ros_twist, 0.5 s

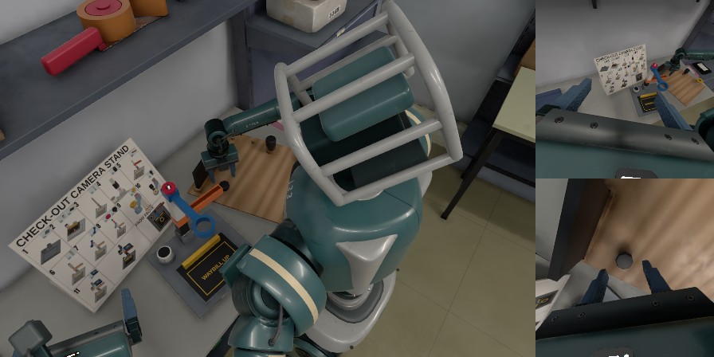R 510 -112 82, 1 0 -100, -50 -87 0, 60. L 209 432 538, 80 -34 -50, -46 -88 -14, 110. Base. Camera -97 400 1039, 39 -49 -78, -79 -62 -1

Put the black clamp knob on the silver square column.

right_twist: {linear: {x: 0.000, y: 0.002, z: -0.094}, angular: {x: 0.00, y: 0.00, z: 0.00}}
right_gripper: {position: 0.060}
left_twist: {linear: {x: 0.000, y: 0.000, z: 0.000}, angular: {x: 0.00, y: 0.00, z: 0.00}}
left_gripper: {position: 0.110}
cmd_vel: {linear: {x: 0.000, y: 0.000}, angular: {z: 0.000}}
